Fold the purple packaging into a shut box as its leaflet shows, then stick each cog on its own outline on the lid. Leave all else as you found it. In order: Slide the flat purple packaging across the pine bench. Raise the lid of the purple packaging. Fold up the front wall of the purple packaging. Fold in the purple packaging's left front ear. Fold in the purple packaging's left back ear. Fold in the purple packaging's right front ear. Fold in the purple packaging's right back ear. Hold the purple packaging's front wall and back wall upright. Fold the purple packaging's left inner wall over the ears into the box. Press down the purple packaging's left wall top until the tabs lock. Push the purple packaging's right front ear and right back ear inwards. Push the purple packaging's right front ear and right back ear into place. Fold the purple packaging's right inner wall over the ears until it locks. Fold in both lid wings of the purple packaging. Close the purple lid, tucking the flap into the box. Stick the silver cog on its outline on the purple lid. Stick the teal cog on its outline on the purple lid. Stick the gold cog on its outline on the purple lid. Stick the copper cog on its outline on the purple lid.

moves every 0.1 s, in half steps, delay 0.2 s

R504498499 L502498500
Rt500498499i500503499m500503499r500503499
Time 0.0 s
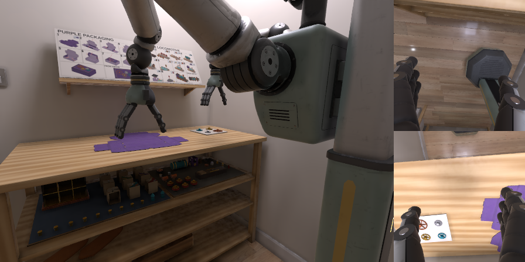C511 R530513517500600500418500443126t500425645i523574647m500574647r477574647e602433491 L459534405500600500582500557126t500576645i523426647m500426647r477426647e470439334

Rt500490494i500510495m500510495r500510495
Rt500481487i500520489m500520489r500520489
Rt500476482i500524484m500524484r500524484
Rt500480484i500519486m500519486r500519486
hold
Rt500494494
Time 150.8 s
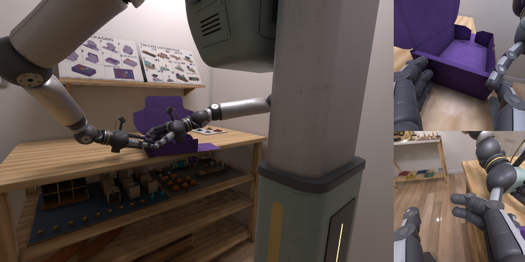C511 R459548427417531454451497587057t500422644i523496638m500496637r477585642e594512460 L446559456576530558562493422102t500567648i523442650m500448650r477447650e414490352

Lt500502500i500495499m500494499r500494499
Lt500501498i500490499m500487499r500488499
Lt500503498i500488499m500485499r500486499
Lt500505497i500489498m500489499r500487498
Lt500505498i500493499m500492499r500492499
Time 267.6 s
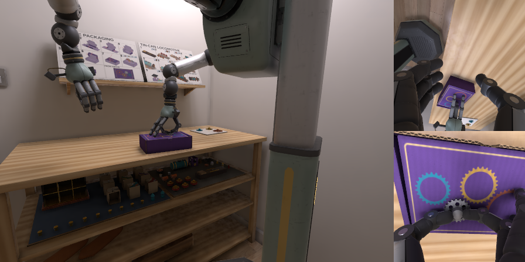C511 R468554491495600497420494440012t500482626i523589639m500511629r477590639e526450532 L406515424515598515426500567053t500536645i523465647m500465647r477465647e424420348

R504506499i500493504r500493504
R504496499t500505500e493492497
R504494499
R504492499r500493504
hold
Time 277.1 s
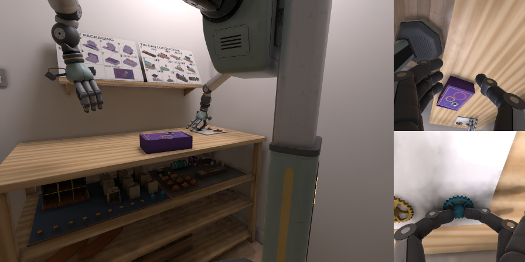C511 R510567601479597512427493432013t500484628i523602629m500514631r477602629e569455546 L406515424515598515426501567053t500536645i523465647m500465647r477465647e424420348

Ri500494505m500492497r500494505
Rt500503500i500494505r500494505
Ri500493505r500493505
Ri500493505r500493505
Ri500496503m500494497r500496502
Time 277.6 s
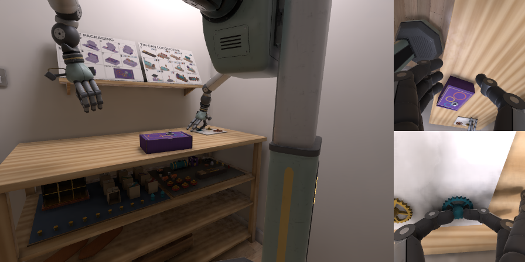C511 R509567601479597512427493432011t500483627i523595635m500512630r477595635e568455546 L406515424515598515426501567053t500536645i523465647m500465647r477465647e424420348

Rt500501500i500502499m500498499r500502499
R501502496t500499500i500504497m500501500r500505497
R501500496
Rt500499500m500501500
R503500493t500498500i500504497m500501500
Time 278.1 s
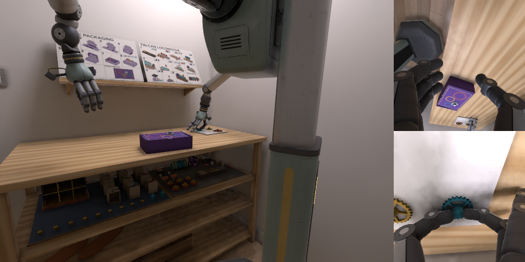C511 R509567601479597512427493432012t500483627i523592638m500513630r477593637e568455546 L406515424515598515426501567053t500536645i523465647m500465647r477465647e424420348

R505498493t500496500m500503500
Rm500503500
Rt500496501i500503498
hold
Ri500501499
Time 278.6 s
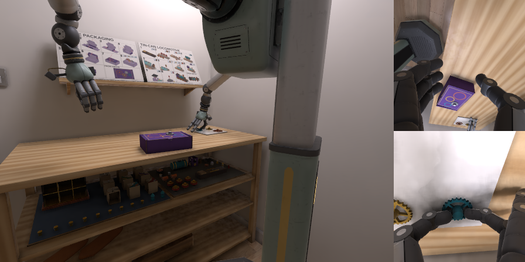C511 R510567600479597511427492432018t500480626i523593637m500516630r477594637e569455546 L406515424515598515426501567053t500536645i523465647m500465647r477465647e424420348

Rt500502503i500509492m500499501r500509493
R502500498t500505503m500496501
Rt500505502
R499504496t500504501m500497500
R499504496t500504501m500500499
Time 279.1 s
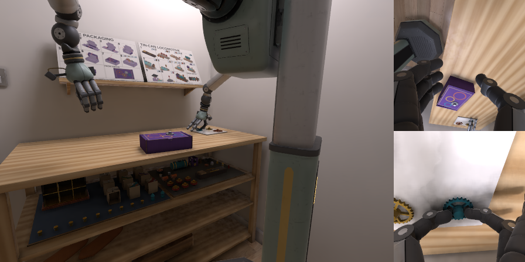C511 R510567600479597512427493432016t500481628i523601631m500514631r477599632e570455546 L406515424515598515426501567053t500536645i523465647m500465647r477465647e424420348

Rt500499500i500500501m500497498
Rt500501499i500497503m500493496r500499500
Rt500502498i500494505m500490495r500496503
Rt500503499i500492507r500493505
Ri500493506m500492497r500495504
Ri500495504r500497502
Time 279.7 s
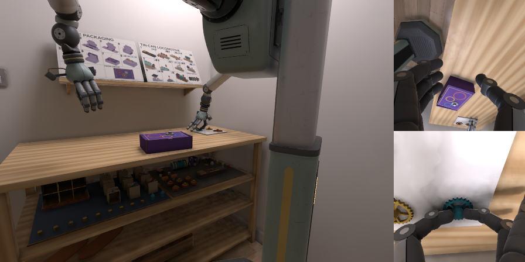C511 R510567600479597512427493432012t500483627i523599633m500512630r477597634e569455546 L406515424515598515426501567053t500536645i523465647m500465647r477465647e424420348

Ri500496503r500499501
R501496496t500504500i500497502
R501488496r500498501
R499470492t500503499m500494497e503478504
R496450486t500501499m500497498r500499500
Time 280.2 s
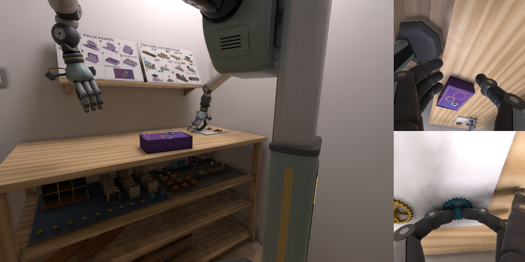C511 R510567600479597512427493432011t500483628i523590639m500512630r477590639e570455546 L406515424515598515426501567053t500536645i523465647m500465647r477465647e424420348

R494436469t500501499i500502499m500498499
R488434447500498500500i500503498
R481434424i500504497
R477440406t500502499i500504497r500501499
R473452397500498500500t500503499i500503498m500497499r500499500
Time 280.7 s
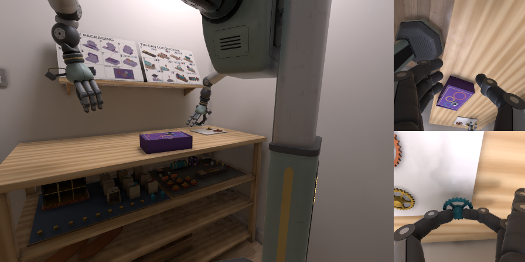C511 R508554594479597512428492431012t500482628i523591639m500512631r477588640e577446547 L406515424515598515426501567053t500536645i523465647m500465647r477465647e424420348

R473468397i500501499m500496498r500498501e506484499
R475480394498498500500r500496502e492488501 Le499498506
R472486391498496500500t500502499m500498499r500499501
R472490387i500499500r500501499
R471490381r500503498
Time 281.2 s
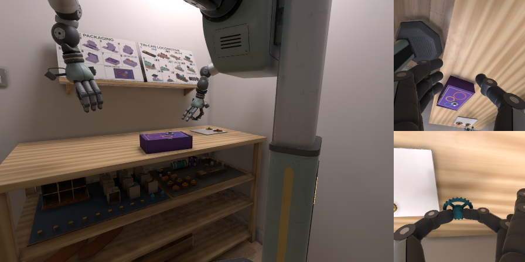C511 R501543567478597512429492430012t500483628i523592638m500512631r477586641e583441546 L406515424515598515426501567053t500536645i523465647m500465647r477465647e424419348

R470490377500496498500i500498501r500503498e446496502
R468490377e433490499
R468492377e421494497
R471494381498498500500e416500494
R471496381498496500500e407500487
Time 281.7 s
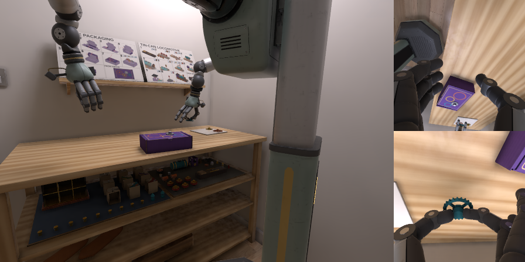C511 R492541534479597511431493428012t500483628i523591638m500512631r477589639e572440547 L406515424515598515426501567053t500536645i523465647m500465647r477465647e424420348

R472496387e406500481
R475496398500498500500e406504477
R479496406500498500500e413502470
R480502418498498500500e419502469
R486504429e433508471
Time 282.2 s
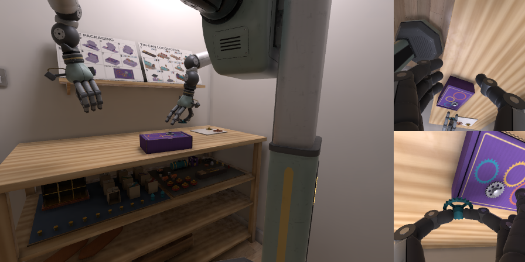C511 R484540503478597510433493427012t500483628i523590638m500512631r477589639e548440543 L406515424515598515426501567053t500536645i523465647m500465647r477465647e424419348

R490498459
R500500486500498500500
hold
hold
hold
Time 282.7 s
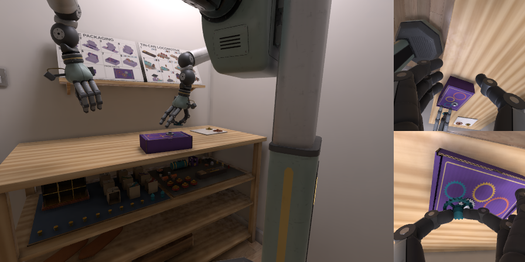C511 R480540488478597510433493426012t500483628i523590638m500512631r477589639e534441537 L405515424515598515426501567053t500536645i523465647m500465647r477465647e424419348

hold
R502498502
hold
R504500501
hold
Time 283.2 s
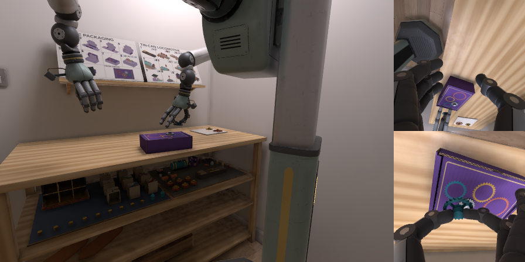C511 R480540489478597509434492425012t500483628i523590638m500512631r477589639e534441537 L406515424515598515426501567053t500536645i523465647m500465647r477465647e424419348

hold
R502498500
Ri500505496r500505496
hold
Ri500505496r500505496
Ri500505496r500505496
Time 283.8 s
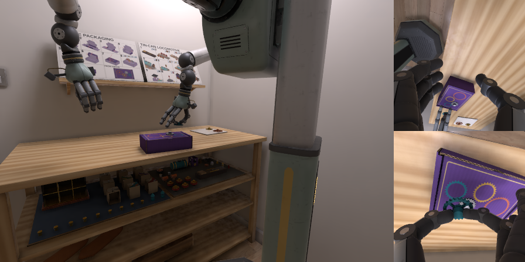C511 R480540489478597509434492425012t500483628i523592637m500512631r477591637e534441537 L406515424515598515426501567053t500536645i523465647m500465647r477465647e424419348

Ri500505496
hold
hold
hold
hold
hold
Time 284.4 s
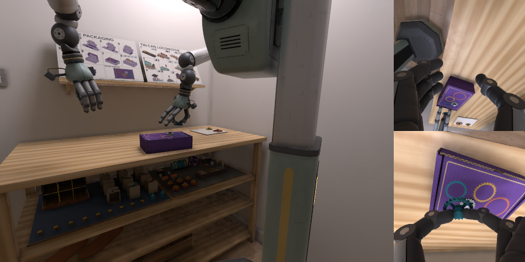C511 R480540489478597509434492425012t500483628i523599631m500512631r477597633e534441537 L406515424515598515426501567053t500536645i523465647m500465647r477465647e424419348

R504526497500504500500
R506552497
R506550497
R504534499500502502500
R502518500
hold
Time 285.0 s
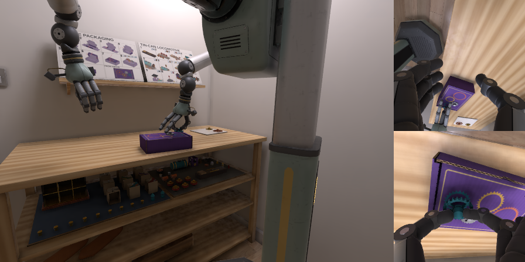C511 R481550488479597510432493427012t500483628i523599631m500512631r477597633e533447537 L406515424515598515426501567053t500536645i523465647m500465647r477465647e424419348

hold
hold
R504500499
R504504499500498500500
R504506499
R502504500
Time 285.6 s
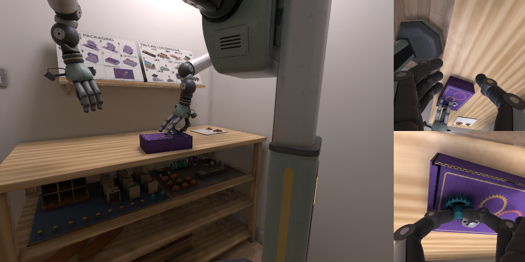C511 R481551488478597510432492427012t500483628i523599631m500512631r477597633e533449536 L406515424515598515426501567053t500536645i523465647m500465647r477465647e424419348

R502504500
R502506500
R502508500
R502510500
R504508499i500501499
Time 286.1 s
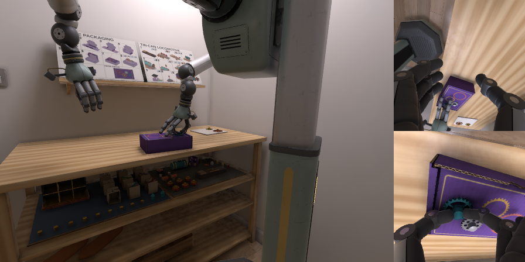C511 R481553488478597510432492427012t500483628i523599631m500513631r477597633e533450536 L406515424515598515426501567053t500536645i523465647m500465647r477465647e424419348

hold
hold
Rt500500501
Ri500500501
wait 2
R504510499
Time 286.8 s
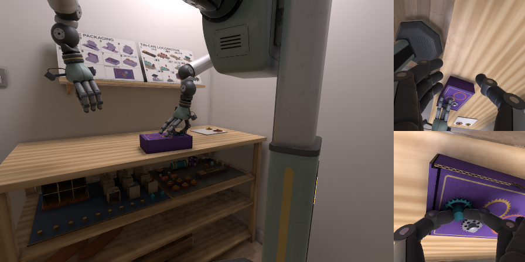C511 R481553488478597510432492427012t500483627i523601630m500513630r477597633e533450536 L406515424515598515426501567053t500536645i523465647m500465647r477465647e424419348

R504512499
hold
R504512499
hold
R504510499i500502498
R504502499e498496498
R504494499
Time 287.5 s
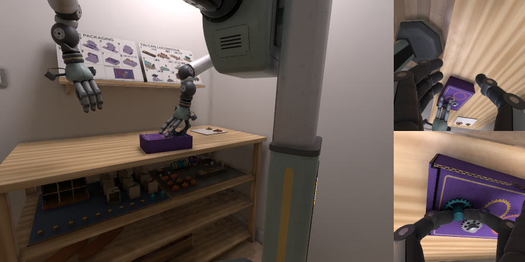C511 R481554488478597510432493427012t500483626i523600631m500513630r477597633e533450536 L406515424515598515426500567053t500536645i523465647m500465647r477465647e424419348

R504490499i500502498
R502488500
hold
hold
hold
